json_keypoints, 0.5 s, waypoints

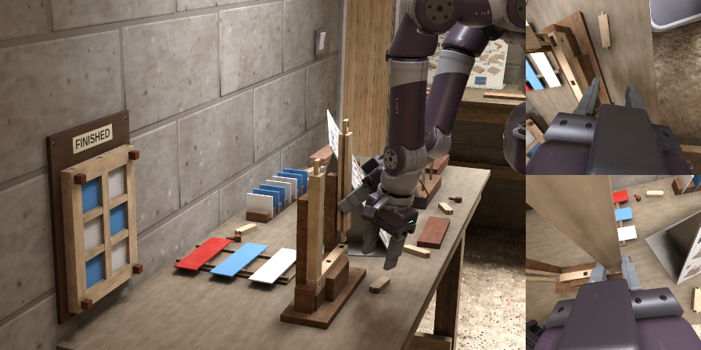R 445 184 179, 73 -1 -68, -1 -100 1, 29. L 347 294 116, 21 -17 -96, -86 43 -26, 48. Base. Camera 6 1791 710, 35 -89 -27, -93 -37 1
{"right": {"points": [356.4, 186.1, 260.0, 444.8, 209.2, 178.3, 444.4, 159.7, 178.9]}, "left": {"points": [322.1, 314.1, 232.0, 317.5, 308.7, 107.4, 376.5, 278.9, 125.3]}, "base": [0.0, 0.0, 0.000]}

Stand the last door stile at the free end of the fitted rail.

{"right": {"points": [357.8, 184.7, 247.4, 447.1, 204.8, 167.4, 447.3, 165.9, 167.4]}, "left": {"points": [322.3, 314.0, 232.2, 317.6, 308.5, 107.6, 376.7, 278.9, 125.5]}}
